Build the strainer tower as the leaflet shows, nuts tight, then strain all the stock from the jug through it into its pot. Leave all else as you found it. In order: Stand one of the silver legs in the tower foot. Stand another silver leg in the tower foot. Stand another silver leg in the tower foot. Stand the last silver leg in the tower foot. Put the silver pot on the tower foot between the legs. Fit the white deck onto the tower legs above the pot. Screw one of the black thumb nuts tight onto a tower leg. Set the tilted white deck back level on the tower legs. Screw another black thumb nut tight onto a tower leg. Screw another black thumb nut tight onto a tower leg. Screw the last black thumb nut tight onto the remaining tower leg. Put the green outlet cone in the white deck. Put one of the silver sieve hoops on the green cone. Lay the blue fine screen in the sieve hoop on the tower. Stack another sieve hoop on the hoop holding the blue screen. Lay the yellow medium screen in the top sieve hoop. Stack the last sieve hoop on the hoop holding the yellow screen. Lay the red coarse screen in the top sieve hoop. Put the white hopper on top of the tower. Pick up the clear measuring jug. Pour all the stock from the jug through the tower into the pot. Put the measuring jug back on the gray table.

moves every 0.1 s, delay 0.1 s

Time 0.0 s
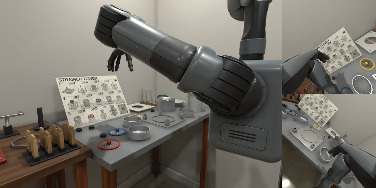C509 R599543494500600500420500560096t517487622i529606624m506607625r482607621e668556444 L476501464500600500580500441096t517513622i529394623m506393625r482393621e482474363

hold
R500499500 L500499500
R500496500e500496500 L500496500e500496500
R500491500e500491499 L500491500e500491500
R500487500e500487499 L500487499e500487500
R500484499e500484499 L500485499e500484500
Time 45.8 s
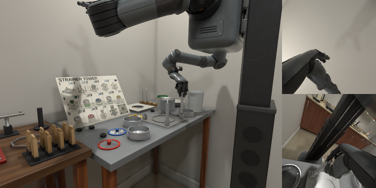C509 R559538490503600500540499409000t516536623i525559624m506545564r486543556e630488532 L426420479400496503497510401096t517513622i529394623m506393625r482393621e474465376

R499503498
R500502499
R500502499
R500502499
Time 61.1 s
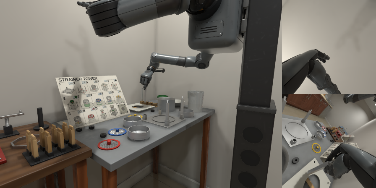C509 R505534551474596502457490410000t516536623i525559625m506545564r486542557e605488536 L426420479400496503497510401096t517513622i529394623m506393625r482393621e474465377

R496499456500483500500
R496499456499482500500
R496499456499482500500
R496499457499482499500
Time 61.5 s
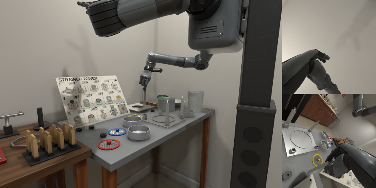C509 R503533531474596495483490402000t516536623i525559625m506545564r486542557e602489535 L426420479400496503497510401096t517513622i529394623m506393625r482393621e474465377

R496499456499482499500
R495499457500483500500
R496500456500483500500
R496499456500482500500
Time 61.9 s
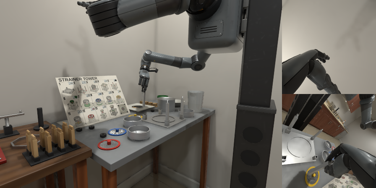C509 R502533512477597488509490401000t516536623i525559625m506545564r486542557e595491532 L426420479400496503497510401096t517513622i529394623m506393625r482393621e474465377

R496499458499483500500
R495499462499485500500
R496500468500487500500
R498500477500490500500
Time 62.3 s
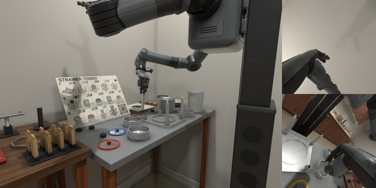C509 R500533493480596482534490407000t516536623i525559625m506545564r486542557e585491528 L426420479400496503497510401096t517513622i529394623m506393625r482393621e474465377

R499500487499495500500
R500500495500498500500
R500500499
hold
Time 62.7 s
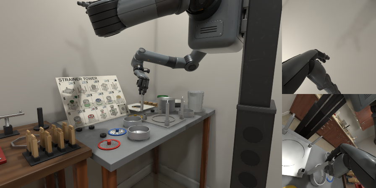C509 R500533486482597481543490410000t516536623i525559625m506545564r486542557e581491526 L426420479400496503497510401096t517513622i529394623m506393625r482393621e474465376

hold
hold
R505503502499503498500
R510507504499505497500
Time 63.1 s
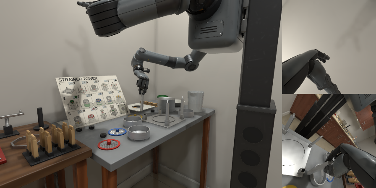C509 R500533486483597481543490410000t516536623i525559625m506545564r486542557e581491526 L426420479400496503497510401096t517513622i529394623m506393625r482393621e474465376

R509509504499505497500t504509497i499490496
R506508503499504498500
R502506501
R500504500
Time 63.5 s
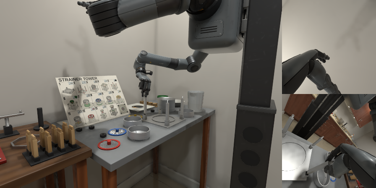C509 R503537488485597480536487408000t517535623i525558625m506545564r486542557e585493526 L426420479400496503497510401096t517513622i529394623m506393625r482393621e474464376

hold
hold
hold
R499499500501500501500
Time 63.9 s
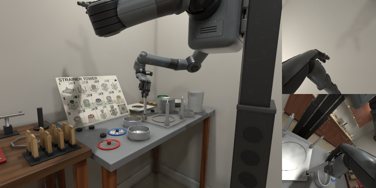C509 R503538487485597480536487408000t518535623i525558624m506545564r486542557e585493526 L426420479400496503497510401096t517513622i529394623m506393625r482393621e474464376

R498499501502500501500
hold
R500500500
hold
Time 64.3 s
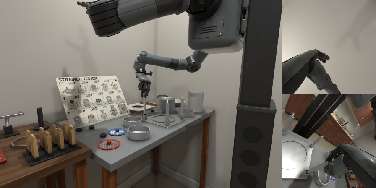C509 R502538488484597482536489408000t518535623i525558624m506545564r486542557e585493526 L426420479400496503497510401096t517513622i529394623m506393625r482393621e474464376

Rt501510497
hold
hold
R500500500
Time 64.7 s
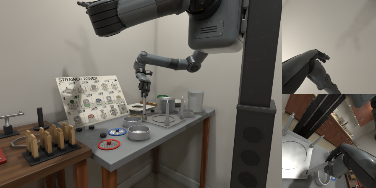C509 R502538488484597482536489408000t517535623i525558624m506545564r486542557e585493526 L426420479400496503497510401096t517513622i529394623m506393625r482393621e474465376

R500502500
R500503500
R500503500
R500503500
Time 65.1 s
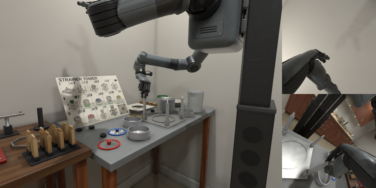C509 R502539488484597482536489408000t516535623i525558624m506545564r486542557e585493526 L426420479400496503497510401096t517513622i529394623m506393625r482393621e474465376

R500504500
R501505500
R500499500
hold
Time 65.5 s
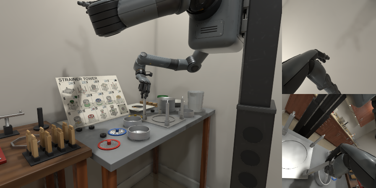C509 R502539487484597482536489408000t516536623i525558624m506545564r486542557e585493526 L426419479400496503497510401096t517513622i529394623m506393625r482393621e474464376

hold
hold
hold
hold
